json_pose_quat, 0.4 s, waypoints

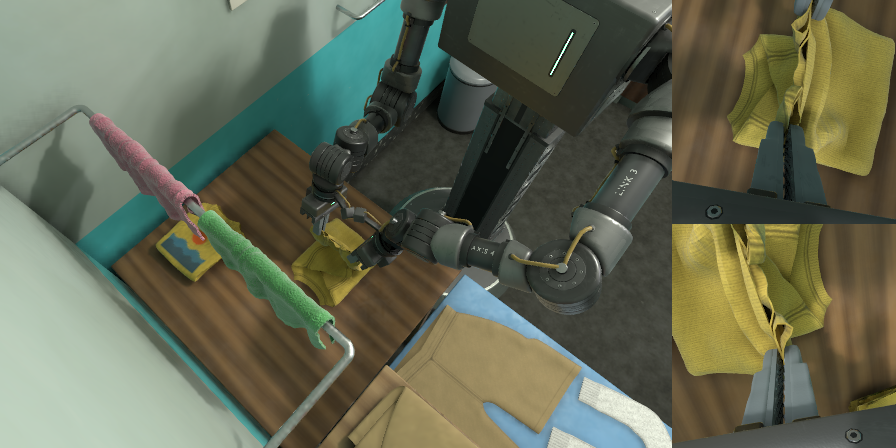R 538 -138 886, 30 7 -95, 95 7 31, 4. L 530 -23 888, 30 -43 -85, -95 -7 -30, 4. Base. Camera 838 272 1882, -30 -35 -89, -73 68 -2
{"right": {"position": [0.538, -0.138, 0.886], "rotation": [0.087, 0.669, 0.726, 0.131], "gripper": 0.004}, "left": {"position": [0.530, -0.023, 0.888], "rotation": [0.048, 0.679, -0.681, 0.270], "gripper": 0.004}, "base": [0.000, 0.000, 0.000]}

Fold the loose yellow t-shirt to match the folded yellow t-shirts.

{"right": {"position": [0.576, -0.136, 0.876], "rotation": [0.057, 0.675, 0.729, 0.102], "gripper": 0.001}, "left": {"position": [0.567, -0.021, 0.879], "rotation": [0.078, 0.689, -0.677, 0.244], "gripper": 0.006}}
